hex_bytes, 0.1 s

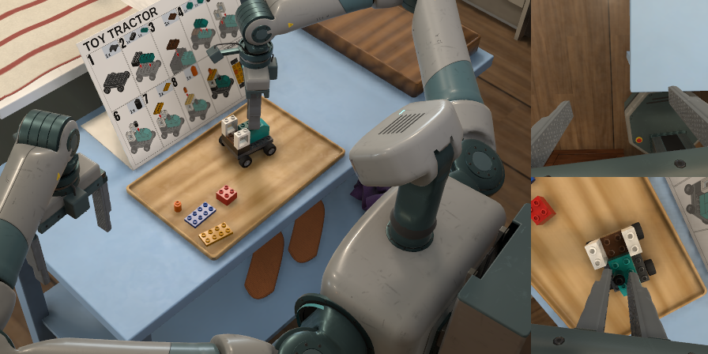R 14 1257 1313, 0 100 0, -10 0 99, 21. L -281 1110 841, 0 100 0, 61 0 79, 128. Camera 1358, 2 74 67, 100 -3 0

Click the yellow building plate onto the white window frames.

7FC7FD7D1800800800C52800800800800800800000
